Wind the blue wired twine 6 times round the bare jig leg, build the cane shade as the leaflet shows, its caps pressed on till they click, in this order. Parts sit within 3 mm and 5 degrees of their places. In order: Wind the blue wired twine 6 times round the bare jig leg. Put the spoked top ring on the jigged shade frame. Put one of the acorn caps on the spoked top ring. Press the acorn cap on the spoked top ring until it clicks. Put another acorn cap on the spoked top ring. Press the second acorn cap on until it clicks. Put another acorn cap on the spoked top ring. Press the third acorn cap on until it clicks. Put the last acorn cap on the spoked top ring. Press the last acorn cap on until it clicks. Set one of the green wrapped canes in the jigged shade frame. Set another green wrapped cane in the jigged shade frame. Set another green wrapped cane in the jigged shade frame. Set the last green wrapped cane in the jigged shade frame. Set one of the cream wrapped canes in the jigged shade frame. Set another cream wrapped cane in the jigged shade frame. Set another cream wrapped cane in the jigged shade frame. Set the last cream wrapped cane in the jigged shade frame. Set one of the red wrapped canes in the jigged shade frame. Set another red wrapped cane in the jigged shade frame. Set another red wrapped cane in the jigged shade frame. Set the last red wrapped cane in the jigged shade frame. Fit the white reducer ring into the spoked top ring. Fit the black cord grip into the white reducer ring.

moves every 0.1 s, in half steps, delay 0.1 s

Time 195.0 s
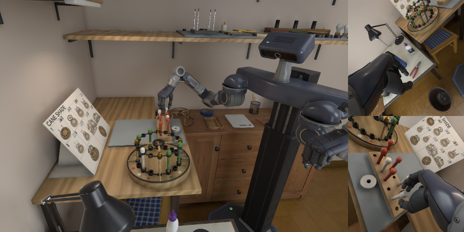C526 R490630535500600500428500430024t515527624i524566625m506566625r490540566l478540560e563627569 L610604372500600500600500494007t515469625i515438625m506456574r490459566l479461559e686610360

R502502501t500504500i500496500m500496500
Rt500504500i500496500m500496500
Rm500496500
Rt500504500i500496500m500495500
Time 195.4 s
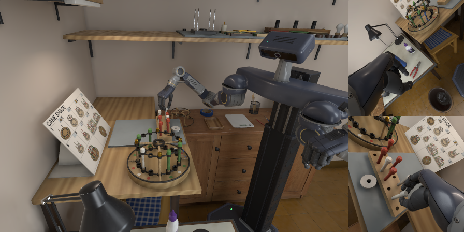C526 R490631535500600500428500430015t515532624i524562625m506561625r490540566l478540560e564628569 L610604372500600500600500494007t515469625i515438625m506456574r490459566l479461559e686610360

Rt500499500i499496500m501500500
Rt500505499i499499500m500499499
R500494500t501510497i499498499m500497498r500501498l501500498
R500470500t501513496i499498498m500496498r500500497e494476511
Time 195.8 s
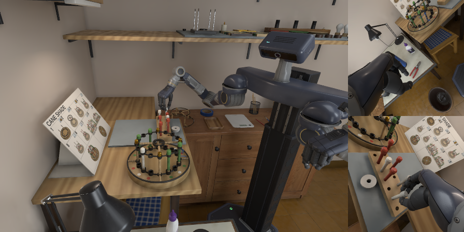C526 R490631535500600500428500430014t515532625i524560626m506561625r490540566l478540560e563627569 L610604372500600500600500494007t515469625i515438625m506456574r490459566l479461559e686610360

R503448499t501509497l501500497e488460515
R507450494500498500500i499495499m500495499r500500497
R509464486500496500500t500508498m499494498r500500497l501500498
R522474464500490500500r500500497l500500498
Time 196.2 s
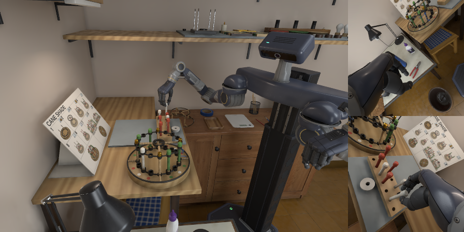C526 R490621534500600500429500429012t516534624i524561625m507561625r490540562l479540557e561620571 L610603372500600500600500494007t515469625i515438625m506456574r490459566l479461559e686610360

R535478436500482500500
R539476419500478500500t500510497r500500497l500500498e478490496
R537474407500476500500l500501498e466482494
R528472402498474499500t500512497i499495498r500501497l500501498e452474491
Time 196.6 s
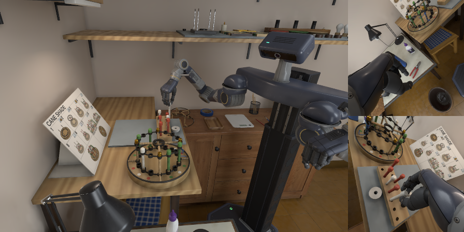C526 R497616520500600501440500420012t515533624i523560626m506560625r490540559l479540554e555618570 L610603372500600500600500494007t515469625i515438625m506456574r490459566l479461559e686610360

R517470397498474499500t501512496i499494497m500494497l500501498e438468483
R509470397498474499500i499494498l500501498e430462476
R506470398498474499500r499501499
R506470400500476500500m500494498l500501499
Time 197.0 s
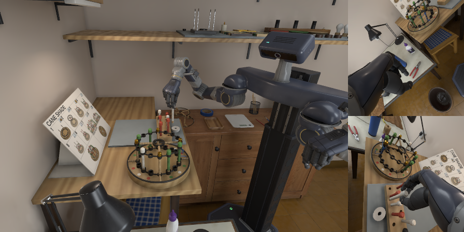C526 R500610497500600500457500410011t515534624i523560625m506560625r491541557l478541552e540609565 L610604372500600500600500494007t515469625i515438625m506456574r490459566l479461559e686610360

R508470398499476502500
R508470398497474501500t500512497r500502499e432458447
R506468398498474499500
R506470398500474500500
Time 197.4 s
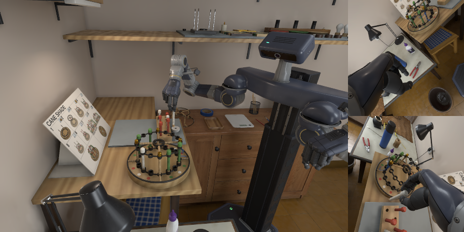C526 R501603474500600500475500403011t515534624i523560625m506560625r490542556l478542551e524599553 L610603372500600500600500494007t515469625i515438625m506456574r490459566l479461559e686610360

R506474398499474502500
R506476398497476501500e449466419
R506478398498476499500e457464415
R506478398500474500500e462470409
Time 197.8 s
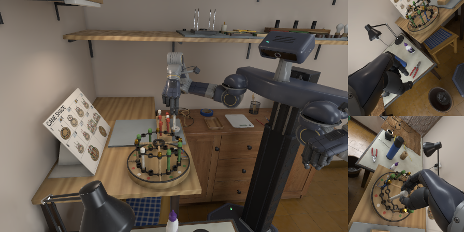C526 R502598450500600500495500400011t515534624i523560625m506560625r490543556l478542551e512591534 L610604372500600500600500494007t515469625i515438625m506456574r490459566l479461559e686610360

R508482398499474502500e468472403
R507490402497476501500e477480408
R506500415497480501500
R505510442497486501500
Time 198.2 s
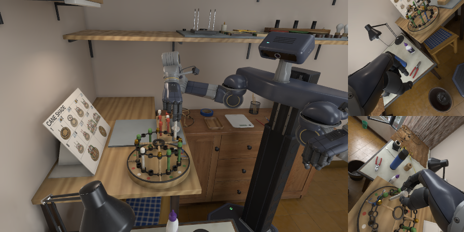C526 R503595428500600500514500401011t515534624i523560625m506560625r490543556l478542551e506586514 L610604372500600500600500494007t515469625i515438625m506456574r490459566l479461559e687610360

R502516471500492500500
R501512492500496500500
hold
R500498504497500501500
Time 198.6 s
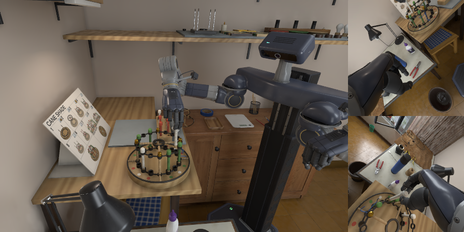C526 R503597421500600501520501402011t515534624i523560625m506560625r490543556l478542551e505588510 L610604372500600500600500494007t515469625i515438625m506456574r490459566l479461559e687610360

R501498503
R503500503
R504508506498500499500
R505516510496500499500t499512496
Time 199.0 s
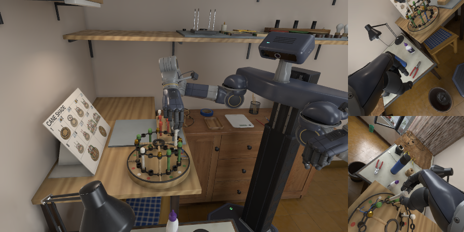C526 R504598421500600500520500402011t515534624i523560625m506560625r490543556l478542551e505589511 L610604372500600500600500494007t515469625i515438625m506456574r490459566l479461559e687610360

R503522508
R500530504
R501546503e501526515
R501562503
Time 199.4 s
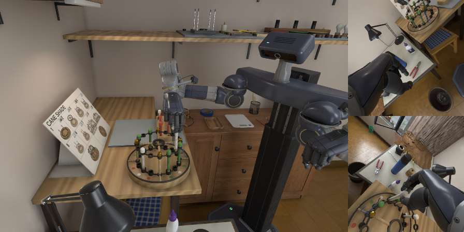C526 R504604422500600498520498402011t514534624i523560625m506560625r490543556l478542551e505594513 L610604372500600500600500494007t515469625i515438625m506456574r490459566l479461559e687610360

R501570503
R501568503
R501554503
R501538503e504520512
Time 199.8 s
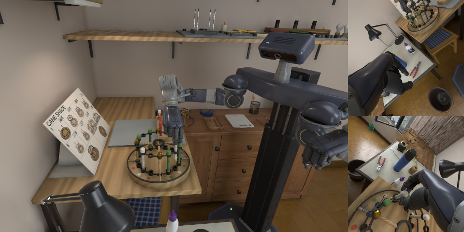C526 R504619422500600498520498402011t514534624i523560625m506560625r490543556l478542551e506604516 L610604372500600500600500494007t515469625i515438625m506456574r490459566l479461559e687610360

R503528503
R503524503
R501514503
R499504502
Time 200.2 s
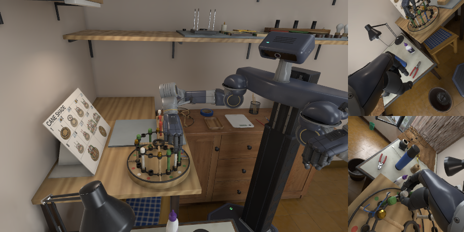C526 R504625422500600498520498402011t514534624i523560625m506560625r490543556l478542551e507606518 L610604372500600500600500494007t515469625i515438625m506456574r490459566l479461559e687610360

hold
hold
Rt500509498i500496499m500495498
R501498503t500503499i500499499m500498499
Rt500499500i500501500m500501500
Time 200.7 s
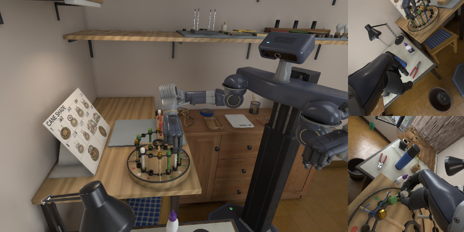C526 R504625422500600498520498402012t514533625i524560625m506560625r490543556l478542551e507606518 L610604372500600500600500494007t515469625i515438625m506456574r490459566l479461559e687610360

R501494503t500498500i499502500m500502500
R501480503t500497500i500504500m500503500
R502466505500502500500t500496500i500505500m500504500
R499468521500508500500t500494500i500506500m500507500r500498504l501498502
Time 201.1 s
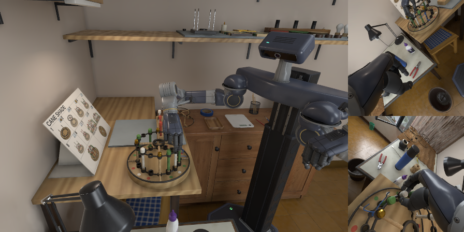C526 R504621423500600498519498402019t514530625i524564625m506563625r490543556l478542551e506604517 L610604372500600500600500494007t515469625i515438625m506456574r490459566l479461559e687610360

R492480540500514500500m500505500r500499504l500499503
R485488567500524500500t501497500r500498507l501498506e517498564
R481492591500532500500l500499504e528500585
R477494600500536500500r500500504e536506591
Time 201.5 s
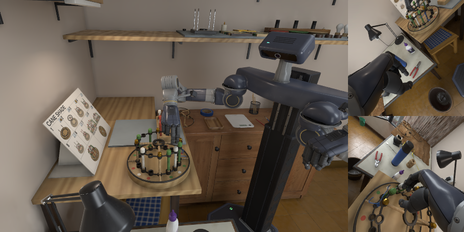C526 R501618436500600498502498400028t515526625i523568625m506568626r490541562l479540556e510603530 L610604372500600501600500494007t515469625i515438625m506456574r490459566l479461559e687610360

R478500599501536498500r500500502l500500502e541510584
R478502599501536498500r500500502e547512580
R478502599500536500500e552512573
R478502599502536501500r500500502l500500501e554512567
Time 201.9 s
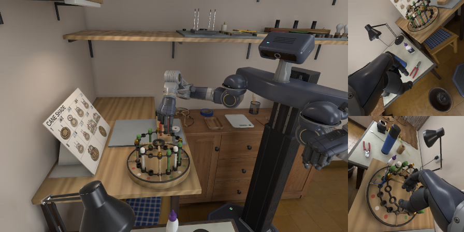C526 R495618458500600498474498404028t515526625i523568625m506568626r490541565l478540558e521606548 L610604372500600500600500494007t515469625i515438625m506456574r490459566l479461559e686610360

R478502599503536499500e556510562
R478502599503538499500e558508556
R478502599500538500500l501500501e559510548
R478502599500536500500e557510541
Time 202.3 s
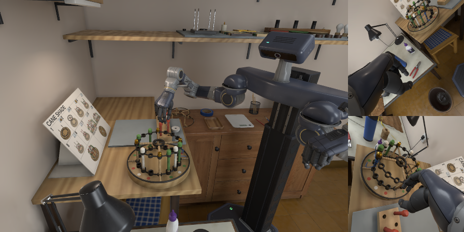C526 R490619480500600498447498415028t515525625i523568625m506568626r490541566l478540559e534609561 L610604372500600500600500494007t515469625i515438625m506456574r490459566l479461559e686610360

R479502597503536499500e556506538
R478502599502536501500e558504535
R478502599502536501500e553504529
R478500599502536501500e550504525
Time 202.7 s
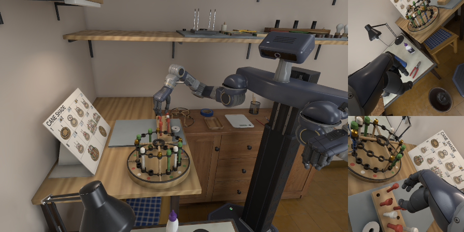C526 R485620502500600499426499433028t515525625i523568625m506568626r490541566l479540559e547611569 L610604372500600500600500494007t515469625i515438625m506456574r490459566l479461559e686610360

R479500597500536500500e544506519
R480502587501534498500e524522505
R485504573503528499500e513526499
R490512550502518501500
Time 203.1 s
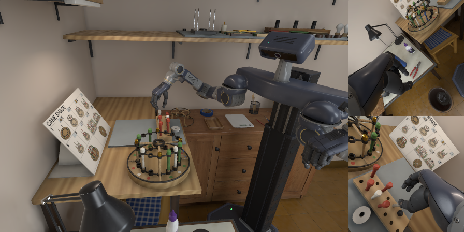C526 R481620521500600499411500454028t515525625i523568625m506568626r490541566l479540559e554615571 L610603372500600500600500494007t515469625i515438625m506456574r490459566l479461559e686610360

R495518526502510501500e508524497
R498512510e500518496
hold
hold
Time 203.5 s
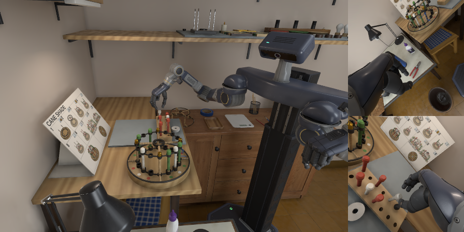C526 R480623525500600500409500458028t515525625i523568625m506568626r490541566l479540559e555618570 L610604372500600500600500494007t515469625i515438625m506456574r490459566l479461559e686610360

hold
R504514501
R506528502e506534489
R504530501e500546483
R502526501e501536485
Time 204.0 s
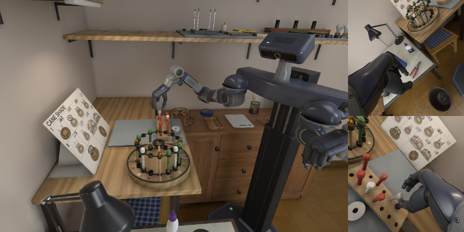C526 R480627525500600500409500458028t515525625i523568625m506568626r490541566l479540559e555624568 L610603372500600500600500494007t515469625i515438625m506456574r490459566l479461559e686610360

R502516501
hold
hold
hold
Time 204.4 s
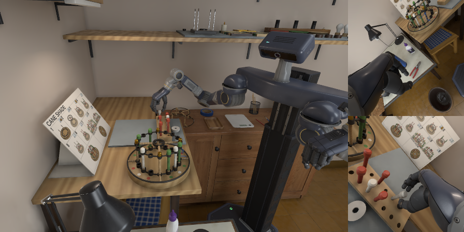C526 R480630525500600500409500458028t515525625i523568625m506568626r490541566l479540559e556626567 L610604372500600500600500494007t515469625i515438625m506456574r490459566l479461559e686610360

R502500501t500506500i500495500m500495500
R502502501
Rm500495500
R502502501t500505500i500495500m500494500
Rt500505500i500495500m500495500
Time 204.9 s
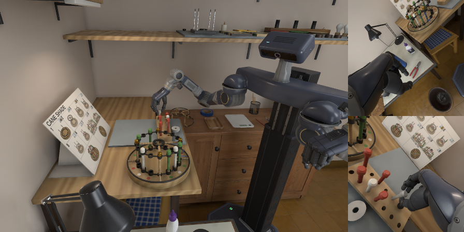C526 R480630525500600500409500458017t515531625i523563625m506563626r490541566l479540559e556627567 L610604372500600500600500494007t515469625i515438625m506456574r490459566l479461559e686610360

Rt500505500i500495500m500494500
Rt500503499i500499500m500499499
Rt501508497i499498499m500497498r500500498l500500499
Rt501513495i499495498m500495497r500500497l500500497
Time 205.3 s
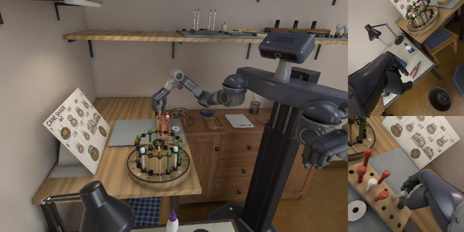C526 R480631525500600500409500458013t515532625i524561626m506560626r490541566l479540559e556627567 L610604372500600500600500494007t515469625i515438625m506456574r490459566l479461559e686610360

R502494501t501514495m500494497
R503470499t501513496i499493497m500493497r500500497
R503448499r500500497l501501498
R500450496l501501498
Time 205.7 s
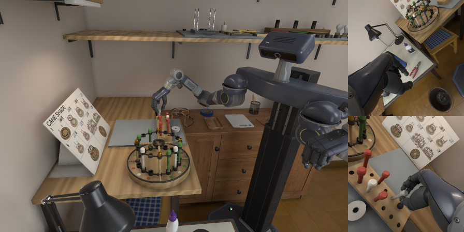C526 R480626525500600500409500458011t515534624i524561625m506560625r490541563l479540557e553623568 L610603372500600500600500494007t515469625i515438625m506456574r490459566l479461559e686610360

R498464489500502500500i499493498r500500497l501501498
R490472464500506500500r500500497l500500498
R482476440500510500500e455468489
R479474419500512500500r500501497l500500498e444460483
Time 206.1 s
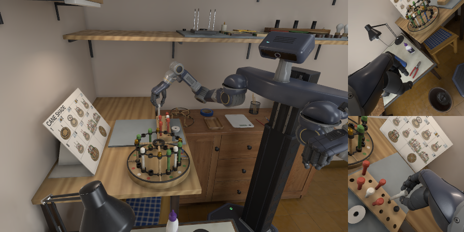C526 R478619519500600500408500461011t515534624i524561625m506560625r490541559l479541554e546616567 L610603372500600500600500494007t515469625i515438625m506456574r490459566l479461559e686610360

R481470408500514500500e433452473
R483468404500516500500e429448462
R485466404499516502500r499501498l500501499e428448452
R487464405499514502500e431446444
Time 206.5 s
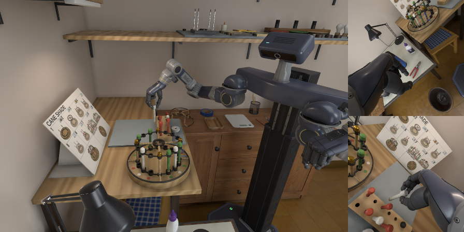C526 R473612499500600500404500471011t515534624i524561625m506560625r490542557l479541552e530605559 L610603372500600500600500494007t515469625i515438625m506456574r490459566l479461559e686610360

R487464405499514502500e434446437
R487464405497514501500e441444431
R487466405498514499500
R487466405500514500500
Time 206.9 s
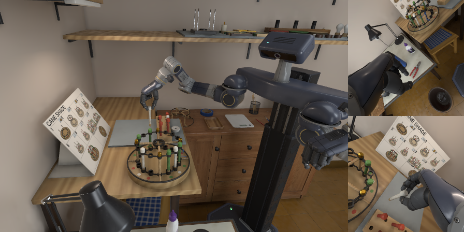C526 R470605477500600500402500482011t515534624i524561625m506560625r490542556l478542551e517593543 L610603372500600500600500494007t515469625i515438625m506456574r490459566l479461559e686610360

R486464407499514502500
R489466415499514502500
R491474426499512502500
R495488451499508502500
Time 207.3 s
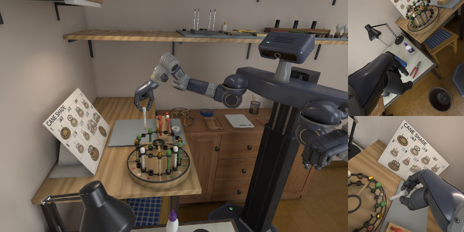C526 R466598457500600500400500493011t515534624i524561625m506560625r490542556l478542551e509583524 L610604372500600500600500494007t515469625i515438625m506456574r490459566l479461559e687610360

R496500477500504500500
R498504493
hold
hold
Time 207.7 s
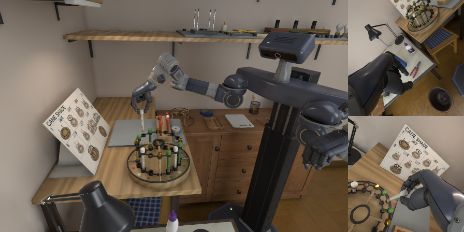C526 R465597452500600500400500495011t515534624i524561625m506560625r490542556l478542551e508583521 L610604372500600500600500494007t515469625i515438625m506456574r490459566l479461559e687610360

hold
hold
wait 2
R502500505
hold
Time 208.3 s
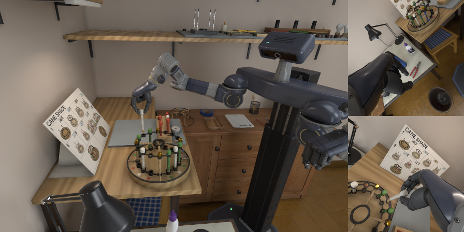C526 R466597452500600500400500495011t515534624i524561625m506560625r490542556l478542551e508583521 L610604372500600500600500494007t515469625i515438625m506456574r490459566l479461559e687610360

hold
hold
R506506502499500502500
R507516503500500504500
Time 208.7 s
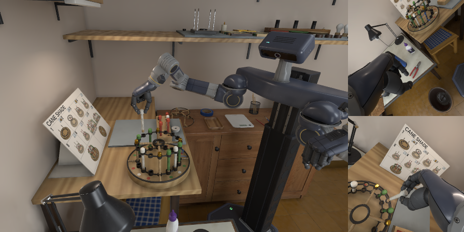C526 R466598452500600500400499495011t515534624i524561625m506560625r490542556l478542551e508584522 L610604372500600500600500494007t515469625i515438625m506456574r490459566l479461559e687610360

R505524504
R503532503
R502550501
R502564501
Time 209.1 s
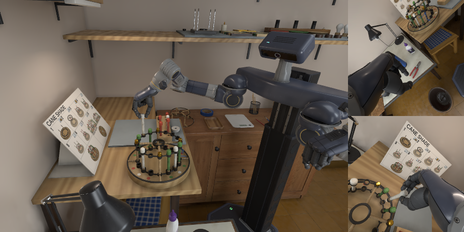C526 R466606452498600500400498495011t515534624i524561625m506560625r490542556l478542551e508589523 L610604372500600500600500494007t515469625i515438625m506456574r490459566l479461559e687610360

R501570503
R501566503
R503550503
R504534501e503516510
